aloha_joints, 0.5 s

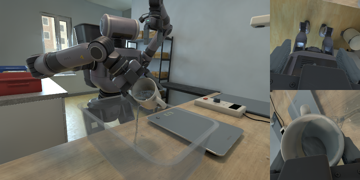R joints 84 50 -71 81 107 -63 51, 589 -220 168, 38 62 -69, -26 -64 -72, 82. L joints 147 13 -102 79 144 -103 66, 338 50 372, 0 0 -100, 0 -100 0, 94. Torso joints 357. Camera 889 -540 292, -74 63 -23, 64 76 4
[2.562, 0.225, -1.784, 1.377, 2.511, -1.795, 1.155, 1.00, 1.474, 0.876, -1.237, 1.411, 1.871, -1.101, 0.896, 0.87, 0.357]

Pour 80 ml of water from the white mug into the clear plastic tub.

[2.563, 0.227, -1.784, 1.379, 2.511, -1.795, 1.156, 1.00, 1.456, 0.881, -1.210, 1.391, 1.926, -1.104, 0.890, 0.76, 0.357]
